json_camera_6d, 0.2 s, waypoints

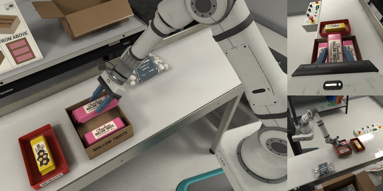R -179 33 823, -63 75 21, -53 -62 58, 51. Base. Camera 784, -5 -66 -75
{"arm": {"position": [-0.179, 0.033, 0.823], "rotation": [-0.565, -0.254, -0.785, -0.532, -0.615, 0.581], "gripper": 0.051}, "base": [0.000, 0.000, 0.000]}

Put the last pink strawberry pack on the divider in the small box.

{"arm": {"position": [-0.188, 0.047, 0.830], "rotation": [-0.563, -0.255, -0.786, -0.530, -0.618, 0.580], "gripper": 0.047}, "base": [0.000, 0.000, 0.001]}
